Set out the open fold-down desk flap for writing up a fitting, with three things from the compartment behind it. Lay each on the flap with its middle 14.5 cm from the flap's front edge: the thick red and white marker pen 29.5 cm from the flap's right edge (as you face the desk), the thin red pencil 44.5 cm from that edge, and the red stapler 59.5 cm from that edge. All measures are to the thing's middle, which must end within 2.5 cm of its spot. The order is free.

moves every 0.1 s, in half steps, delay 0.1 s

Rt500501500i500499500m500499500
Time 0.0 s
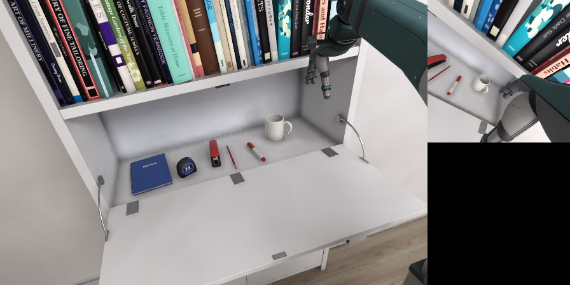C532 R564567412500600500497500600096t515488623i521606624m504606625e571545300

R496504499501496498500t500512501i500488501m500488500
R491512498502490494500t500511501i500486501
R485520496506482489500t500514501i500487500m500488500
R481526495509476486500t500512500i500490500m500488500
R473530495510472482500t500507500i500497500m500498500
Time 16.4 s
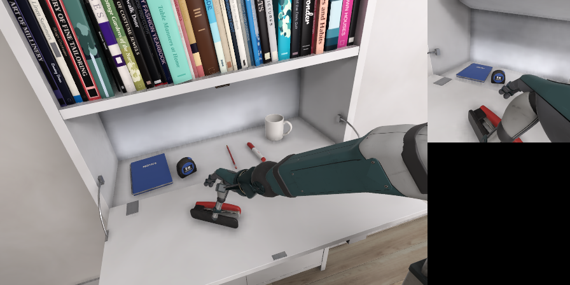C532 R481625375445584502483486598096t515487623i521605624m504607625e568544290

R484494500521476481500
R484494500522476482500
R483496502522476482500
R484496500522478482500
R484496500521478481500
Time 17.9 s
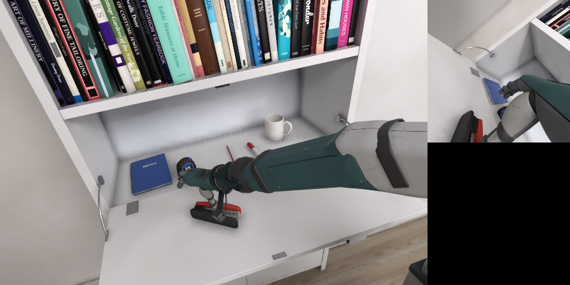C532 R471622377482591536419465548096t515487623i521605624m504607625e563544294

R494516501508492494500
hold
hold
R501500498
hold
hold
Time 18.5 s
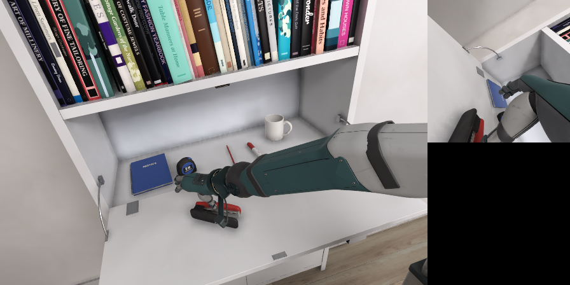C532 R470625377485590542415467540096t515487623i521605624m504607625e562545295

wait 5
R499504502
R499508502
R499510502
R500510500
R500510500
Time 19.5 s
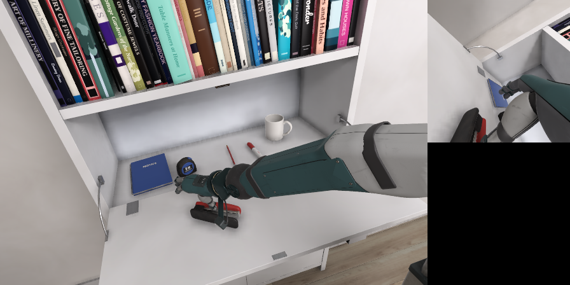C532 R469626378485590542415467540096t515487623i521605624m504607625e561545296

R500510500
R500512500
R500512500
hold
hold
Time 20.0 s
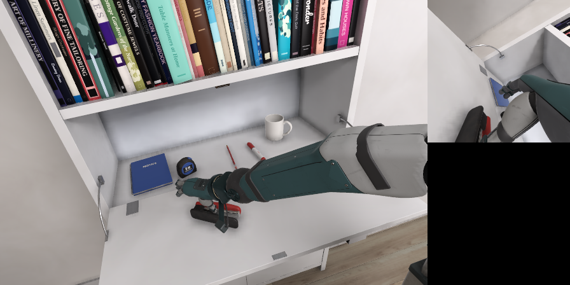C532 R469629378485590542415467540096t515487623i521605624m504607625e560545297

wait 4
R497500495t501501500
R495498488500498500500
R493498484500496500500
R493498484t502500500
R493498484500496500500
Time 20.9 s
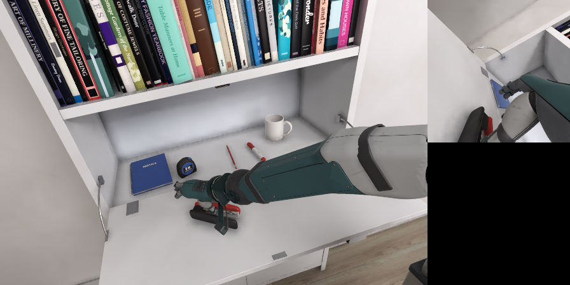C532 R468629375484590541414467539096t514489623i521605624m504607625e560545296

R494498485
R494500485500496500500t502499500
R493502484502496501500
R491504480504492498500t502500499
R492506478508490496500t503501499
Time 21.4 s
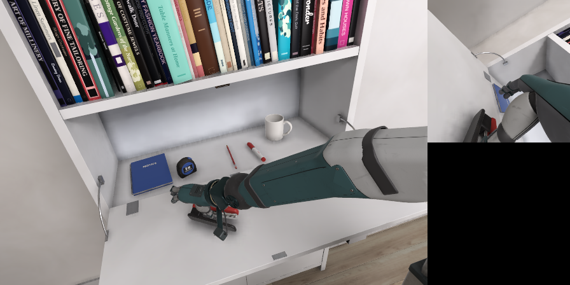C532 R467629371482589541413466535096t515488623i521605624m504607625e561545295

R492508478511488496500
R492508478510488498500t502502500
R492510478510490498500t502502501
R494510479513488497500t500502501
R495510481514488496500t498499501
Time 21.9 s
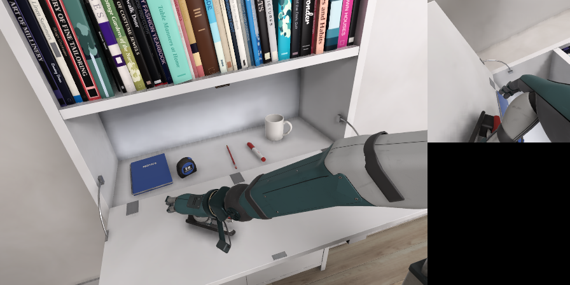C532 R464631366481586547409466524096t518490622i521605624m504607625e561545294

R495508481515488497500t497498500
R496508483517488498500t497497500
R496508483518488497500
R496508483518488497500t498498499
R498510483518488497500
